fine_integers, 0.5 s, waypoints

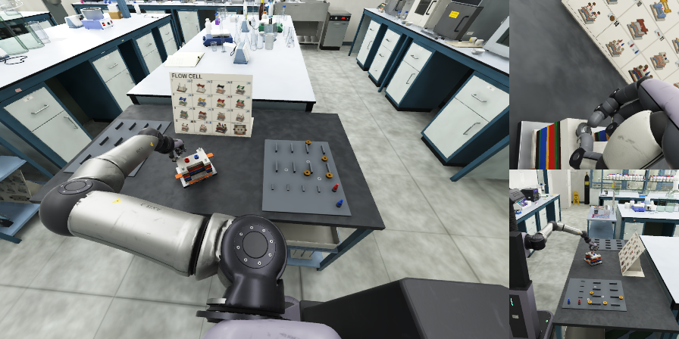R 408 -575 87, 0 0 -100, -7 -100 0, 4, tips 14 26 91, 15 49 92, 6 37 56, -8 35 50. Base. Head -86 49. Camera 57 -80 605, 5 -66 -75, -100 -7 0
40815,-57477,8733,31364,-1143,17,390,1439,2607,9067,1517,4852,9229,559,3662,5641,-810,3475,5007,0,0,0,-14987,8517

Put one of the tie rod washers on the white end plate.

40776,-57475,8318,31362,-1147,23,52,1439,2708,9067,1516,4753,9229,558,3667,5659,-808,3474,5017,-69,19,0,-14839,8485
